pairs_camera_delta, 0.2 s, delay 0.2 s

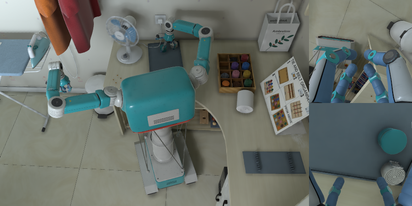R 103 -438 2166, -5 61 79, 51 -67 54, 126, tips 0 -105 99, 104 0 100, 0 49 123, -49 0 123. L -580 -91 1865, 6 59 81, -92 -28 28, 20, tips 0 17 123, 17 0 123, 0 -17 123, -17 0 123. Base. Camera 1621, -7 -58 -81

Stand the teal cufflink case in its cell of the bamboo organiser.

R: position x=-63 y=-23 z=+38 rotation rx=-0.2 ry=-6.4 rz=-8.5 thumb thumb_x=+0 thumb_y=+0 thumb_z=+0 index index_x=+1 index_y=+0 index_z=-1 middle middle_x=+0 middle_y=+0 middle_z=+0 ring ring_x=-1 ring_y=+0 ring_z=+0 | L: position x=+0 y=+0 z=+0 grip=-1 index index_x=+0 index_y=+0 index_z=+0 middle middle_x=+0 middle_y=+0 middle_z=+0 ring ring_x=+1 ring_y=+0 ring_z=+0 | base forward=+0 left=+0 turn_left=+0.0
